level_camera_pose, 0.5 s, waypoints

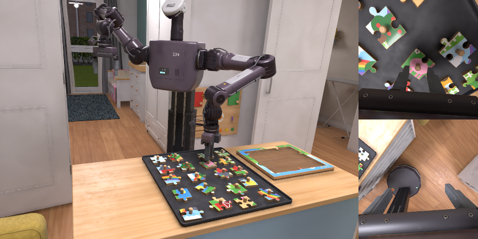R -359 163 1337, 0 100 0, -93 0 36, 110. L 158 493 1113, 0 100 0, 43 0 90, 36. Base. Camera 547, 1 28 96, 100 -5 0
R410541584500600500407500536110 L540623528500600500543500590036 B500500500

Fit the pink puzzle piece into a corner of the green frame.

L539629528500600499543500590000
